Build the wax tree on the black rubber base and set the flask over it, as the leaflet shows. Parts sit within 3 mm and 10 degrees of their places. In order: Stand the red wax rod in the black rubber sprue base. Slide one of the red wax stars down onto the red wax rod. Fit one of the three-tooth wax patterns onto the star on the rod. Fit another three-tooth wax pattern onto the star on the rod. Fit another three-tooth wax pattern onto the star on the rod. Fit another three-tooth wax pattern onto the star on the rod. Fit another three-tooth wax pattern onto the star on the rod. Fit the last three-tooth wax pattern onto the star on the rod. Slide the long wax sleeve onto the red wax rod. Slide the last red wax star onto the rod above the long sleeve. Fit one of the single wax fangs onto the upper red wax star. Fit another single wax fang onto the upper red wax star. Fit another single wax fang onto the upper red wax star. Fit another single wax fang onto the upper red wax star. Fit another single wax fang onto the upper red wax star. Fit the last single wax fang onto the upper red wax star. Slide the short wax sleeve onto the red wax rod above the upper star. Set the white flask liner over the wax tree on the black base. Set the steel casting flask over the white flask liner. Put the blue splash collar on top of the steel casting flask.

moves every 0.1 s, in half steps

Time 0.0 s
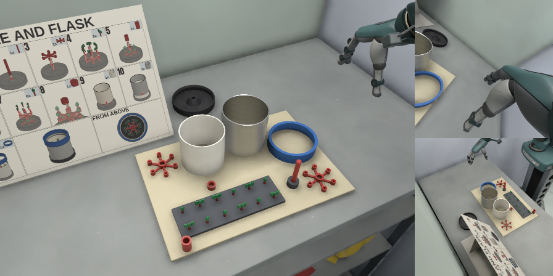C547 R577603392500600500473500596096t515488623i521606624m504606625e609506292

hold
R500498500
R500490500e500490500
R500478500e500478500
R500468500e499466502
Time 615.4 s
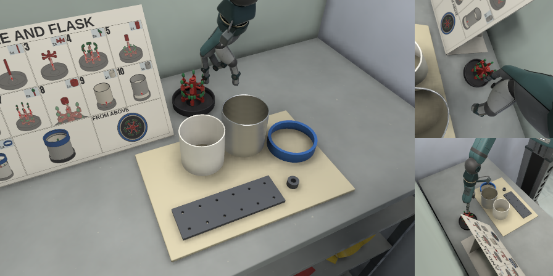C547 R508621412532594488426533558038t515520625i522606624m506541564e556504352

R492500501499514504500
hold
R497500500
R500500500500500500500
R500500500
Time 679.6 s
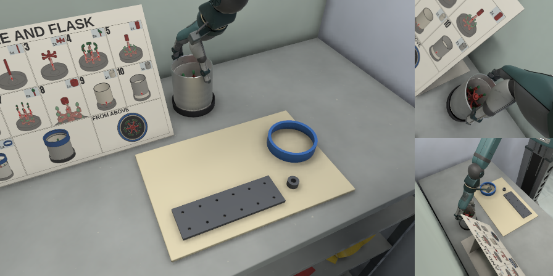C547 R489619419505600496435506576096t515498626i521611620m504611623e552507350

R501508498
R500508500
R500508500
R500506500
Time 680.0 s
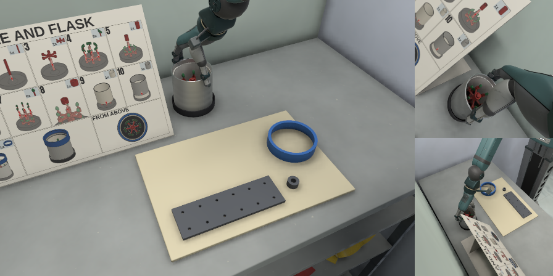C547 R489621419505600496435506575096t515498626i521611620m504611623e552509350

hold
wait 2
R503500500500500500500t501525502i499486504m500492501
Rt500508502i500495502m500497501
Rt500499500i500501499m500501499
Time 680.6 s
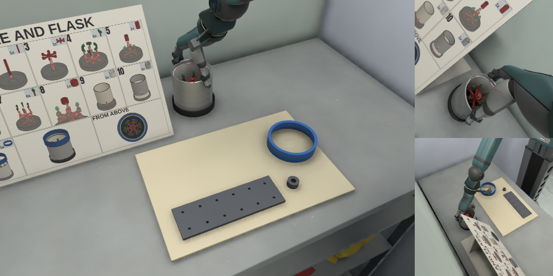C547 R489622419505600496435506575096t515497626i522612620m504611623e551510351

Rt500498499i500503498m500503498
Rt500497499i500505496m500505496
Rt500485493i499512491m500509493
Rt498481491i499510493m500507495
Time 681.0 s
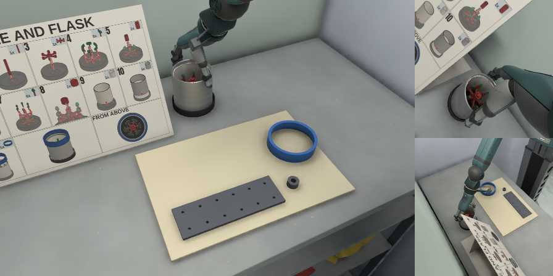C547 R489622419505600496435506576096t515491624i522618616m504617619e551510351

Rt498485493i500503499m500502499
R500498500t498493496i500495504
R500486500t501497499i500494505
R500472500t502499499
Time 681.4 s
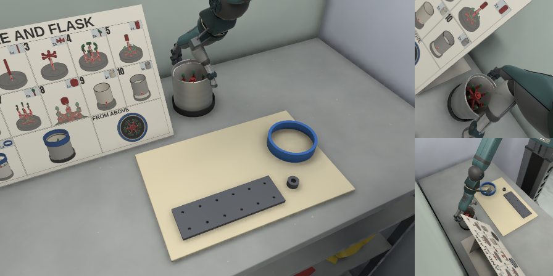C547 R489621419505600496435506576096t513476617i521619616m504619618e552509350

R500462500
R500462500
R500476500
R501492498
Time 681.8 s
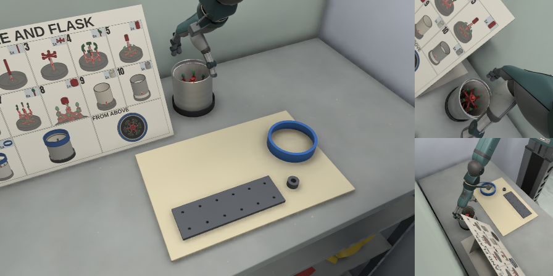C547 R489614419505600496435506576096t515476616i521618617m504619618e553504349

hold
hold
R508486494t500496497i500504497m500504497
R520476485502502501500
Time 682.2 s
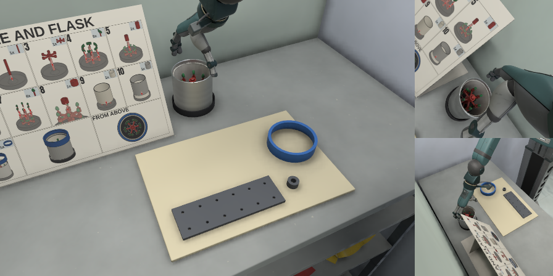C547 R490613418505600496435506576096t515475616i521619617m504619617e553503349

R539480468502504504500
R559494453503504505500t500498499
R576508438505504504500
R588518430503504503500
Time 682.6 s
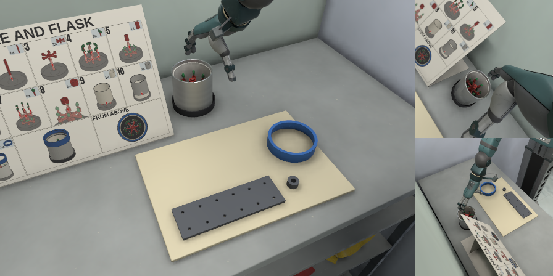C547 R501611409501600499437502577096t514472614i521622614m504623615e558491345

R595524425
R596528426501504498500
R598536430500506500500
R598544438500510500500
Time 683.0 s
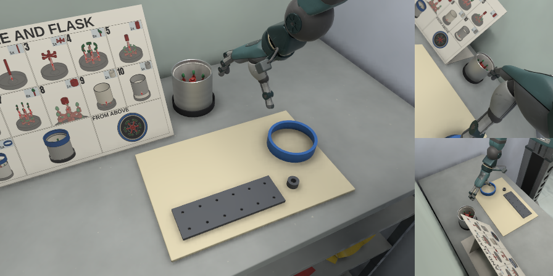C547 R521617393500600501439500580096t515472614i521622614m504623615e563484343

R598546443499512502500
R594544448497512500500
R581542458498512499500
R562540471500510500500
